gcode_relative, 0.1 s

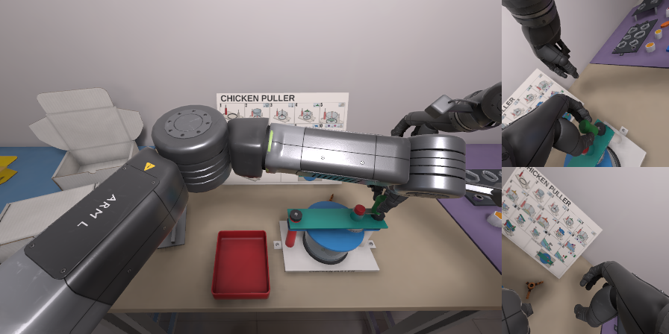R 519 -325 243, 5 1 -100, 98 17 5, 34, tips 15 22 124, 24 71 125, 7 72 126, -10 40 66, -21 39 59. L 407 -256 184, 5 -2 -100, -94 35 -5, 15, tips 15 -32 123, 24 -62 125, 6 -62 125, -10 -40 59, -21 -40 54. Base. Camera 85 3 552, 75 7 -66, 8 -100 0

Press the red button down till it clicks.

T1 G91 G1 X0.0 Y0.0 Z0.0 A0.0 B0.0 C0.0 S34.1
T2 G91 G1 X0.0 Y0.0 Z1.0 A0.0 B0.0 C0.0 S0.6
